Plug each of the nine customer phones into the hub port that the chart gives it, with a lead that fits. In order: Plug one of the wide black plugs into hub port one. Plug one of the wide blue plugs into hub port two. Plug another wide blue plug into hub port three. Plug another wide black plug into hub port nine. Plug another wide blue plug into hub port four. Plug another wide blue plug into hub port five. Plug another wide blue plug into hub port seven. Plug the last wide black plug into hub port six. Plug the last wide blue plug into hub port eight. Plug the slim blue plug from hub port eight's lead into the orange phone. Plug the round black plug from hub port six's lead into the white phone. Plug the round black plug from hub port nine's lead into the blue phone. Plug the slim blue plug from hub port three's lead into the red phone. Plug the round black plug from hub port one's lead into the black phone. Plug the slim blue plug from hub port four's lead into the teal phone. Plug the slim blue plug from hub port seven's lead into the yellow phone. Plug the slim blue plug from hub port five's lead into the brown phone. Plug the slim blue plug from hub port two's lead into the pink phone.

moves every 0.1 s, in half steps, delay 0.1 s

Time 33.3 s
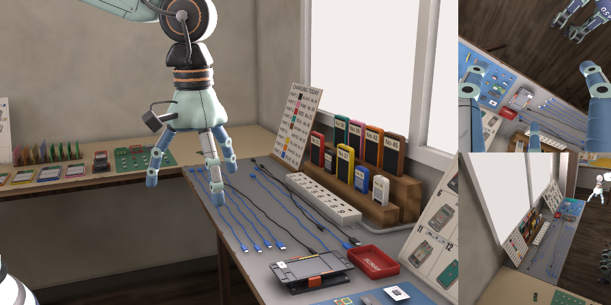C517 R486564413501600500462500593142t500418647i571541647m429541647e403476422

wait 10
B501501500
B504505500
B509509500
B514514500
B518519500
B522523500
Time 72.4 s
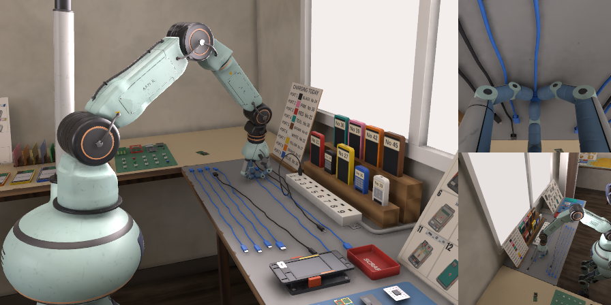C517 R517634605494597522403489523010t500488633i512506633m487508630e473513548

R499510498t500499500
Rt500501498i497498498m499500501
R499508498t500503497i495496497m502499500
Rt500506496i492495495m504498499
hold
R500502500
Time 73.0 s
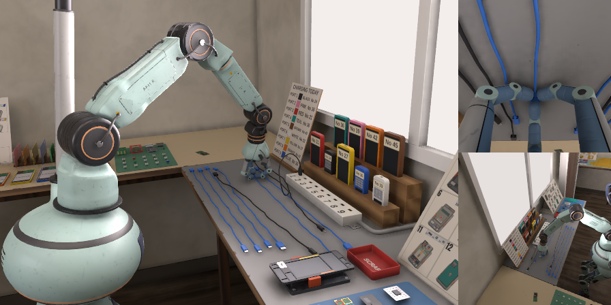C517 R517634604494597522403489523006t500490632i509507632m489506628e473513548

R501496502
R501486502i496496497
R500470500t500503499i497497498m499500502
R499460498
R500458500
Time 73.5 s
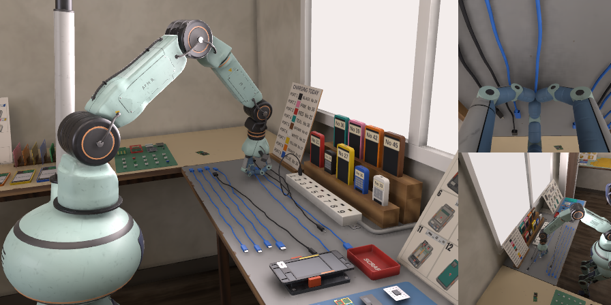C517 R517630604494597522403489524002t500492632i507506632m491505629e472511547

R500462500i496496497m500500501
R500476500
hold
hold
R495490516
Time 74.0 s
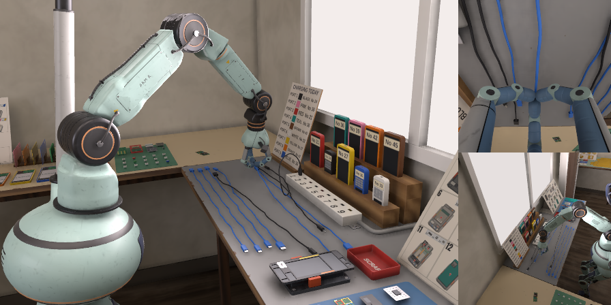C517 R517623604494597522403489523002t500492632i507506632m491505629e470507546

R490478533
R484464554
R481454569498502501500
R484452559497506499500
R488456533497510499500
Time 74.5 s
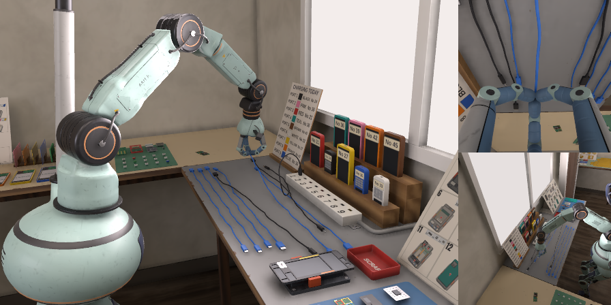C517 R513614617494598521404489525002t500492632i507506632m491505629e467507549

R497462490494520501500
R507468453491530500500
R511472433489534501500t500504498i495496496m501500500
R513474427489534501500i495495496m502499500
R514476424488536502500t500505497i494495495m502499499
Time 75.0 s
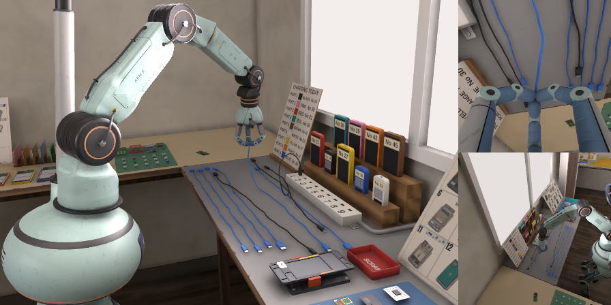C517 R514605608498599515413491548002t500492632i507506632m492505629e463501546

R514476424487536500500t500505497i493494495m503498499
R512474425487536500500
R513474427488534502500t500506497
R517480430488534502500i493494494
R520484432488536504500
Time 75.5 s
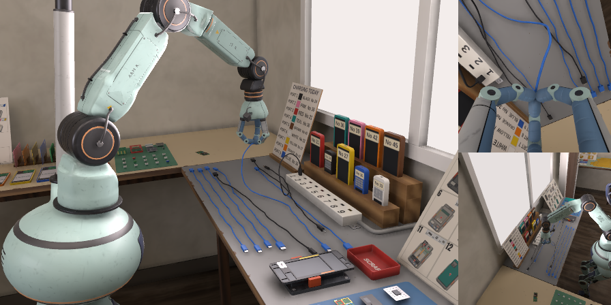C517 R518598587500600505434497575001t500493633i507506633m493504630e460494536

R522490436489536506500
R526494438490536507500i493494495
R527498440490534507500t500504497i494494496m501499500
R528498442490534507500
R528498442490536507500t500505497
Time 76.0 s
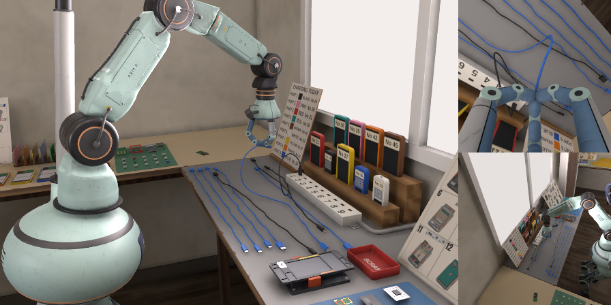C517 R525596570494600496463501593001t500493633i507506633m492504630e463493531

R525500441491536509500
R525498441491534509500
R530498441490534507500
R533502444490534507500
R538508448491534509500
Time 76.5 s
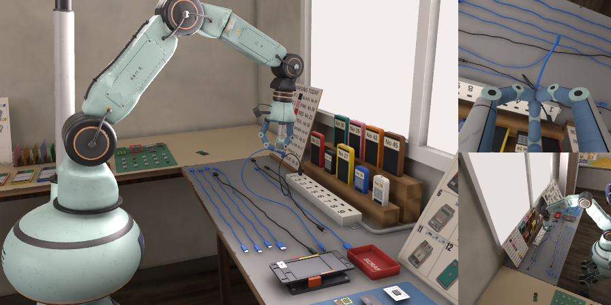C517 R532595553484598492496507600001t500493633i507506634m492504630e469496527

R551520456493532508500
R560534468495528507500
R544548497496520505500
R515554528499512503500t500506496i493493494m503498498
R487558557t500507495i492493493
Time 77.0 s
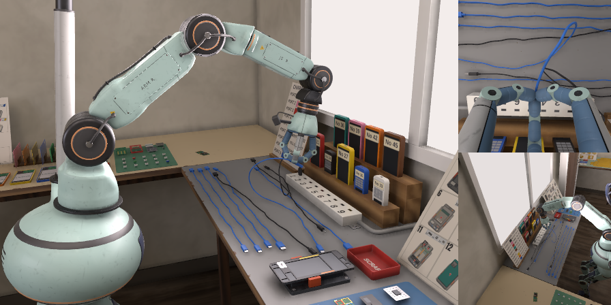C517 R544604547475597492520513597001t500493633i507506634m492504630e483509525

R470556571
R461548580499500498500
R466542580m504498497
R481540565500500500500
R494542544
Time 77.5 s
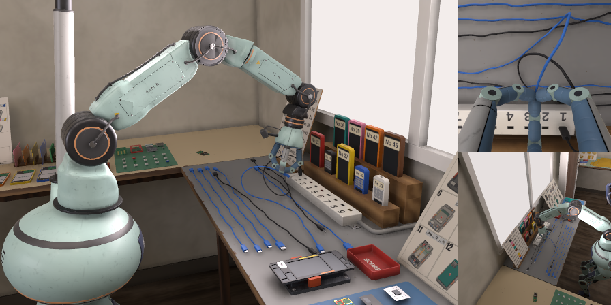C517 R536618567475596492521513597001t500493633i507507634m493504630e483516535

R511536524
R520530512503500496500
R522512506504500491500
R519494506505500484500
R516486505507500476500
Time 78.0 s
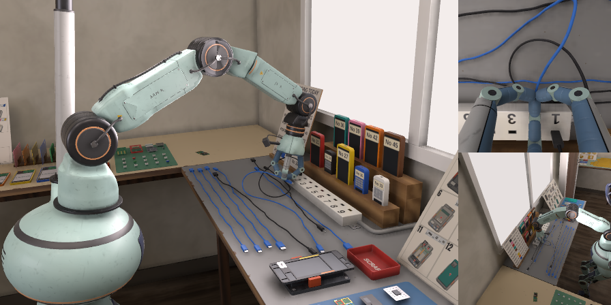C517 R540625572479598494522511597000t500493633i507507634m493504630e486523539

R519484506509500470500
R518486504510500467500t500505497i494494495m501499499
R516490505511500465500i495494495m501499500
R514494504511500462500t500504497i496494496m500500501
R511496503510500463500
